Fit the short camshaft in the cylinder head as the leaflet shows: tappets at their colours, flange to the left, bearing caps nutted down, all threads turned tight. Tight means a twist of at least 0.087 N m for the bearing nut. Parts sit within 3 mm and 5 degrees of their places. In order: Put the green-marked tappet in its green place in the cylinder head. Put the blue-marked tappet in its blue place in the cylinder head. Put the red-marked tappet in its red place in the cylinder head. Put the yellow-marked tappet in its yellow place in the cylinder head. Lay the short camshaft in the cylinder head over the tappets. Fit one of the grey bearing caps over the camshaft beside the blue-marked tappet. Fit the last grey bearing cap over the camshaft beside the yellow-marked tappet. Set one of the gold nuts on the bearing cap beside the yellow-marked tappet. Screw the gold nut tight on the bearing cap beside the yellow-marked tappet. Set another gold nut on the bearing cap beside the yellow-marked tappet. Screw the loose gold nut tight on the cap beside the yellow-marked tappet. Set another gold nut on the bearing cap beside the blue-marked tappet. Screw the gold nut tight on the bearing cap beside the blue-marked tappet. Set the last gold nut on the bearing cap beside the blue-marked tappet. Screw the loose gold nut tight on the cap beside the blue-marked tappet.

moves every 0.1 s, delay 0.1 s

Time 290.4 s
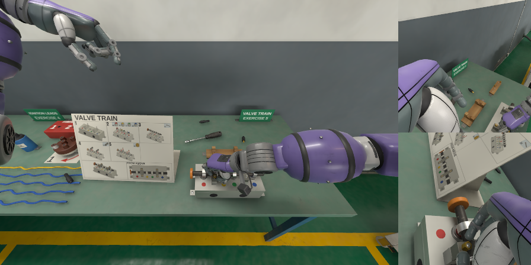C543 R515618315497600503415496553009t518530607i517565608m506544573r490541566e604544282 L445523337549577459436500423025t515481625i515425625m506457574r490460566e403541289 E500542

R500499501499477501500
R500500501500479500500e488482510
R500500503501478500500e496506503
R499501500500473500500e502530498
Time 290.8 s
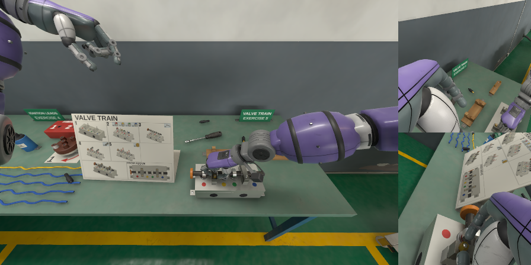C543 R515618316496600501403496523009t518530607i518564608m506543574r490541566e599532287 L445523337549577459436500423025t515481625i515425625m506457574r490460566e403541289 E500542

R500501499499468500500
R499499499500465501500
R498499499500458501500
R498501498500453500500
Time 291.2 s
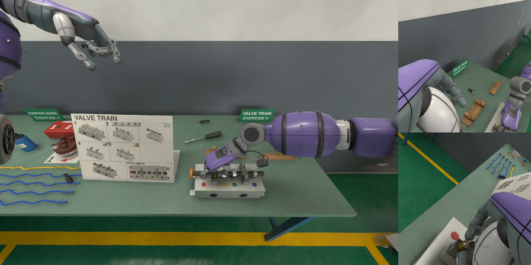C543 R515617316496600499403495478009t518530607i518564608m506543574r490541566e598542287 L445523337548577459436500423025t515481625i515425625m506457574r490460566e403540289 E500542

R498500499500450500500e461508523
R499500500500450500500
R499500499500449500500
R500501498500449499500e453500520
